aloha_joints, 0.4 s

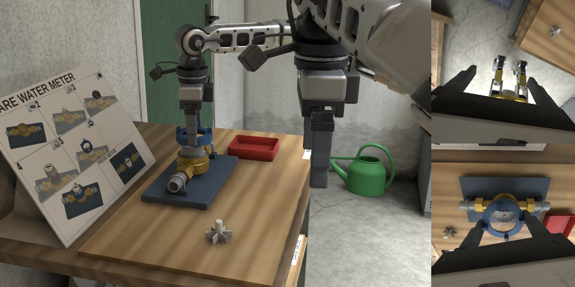R joints 105 44 -103 72 -79 91 -156, 536 -304 136, 0 0 -100, 4 -100 0, 81. L joints 131 42 -94 116 128 -98 76, 313 136 272, 0 0 -100, 0 -100 0, 110. Torso joints 325. Base. Camera 377 730 526, 10 -92 -37, -99 -10 -1
[2.282, 0.737, -1.635, 2.031, 2.229, -1.704, 1.322, 1.00, 1.841, 0.776, -1.800, 1.265, -1.380, 1.591, -2.715, 0.74, 0.325, 0.000, 0.000, 0.000]

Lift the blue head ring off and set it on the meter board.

[2.283, 0.737, -1.634, 2.030, 2.230, -1.706, 1.322, 1.00, 1.910, 0.851, -1.824, 1.632, -1.345, 1.564, -2.218, 0.65, 0.324, 0.000, 0.000, 0.000]
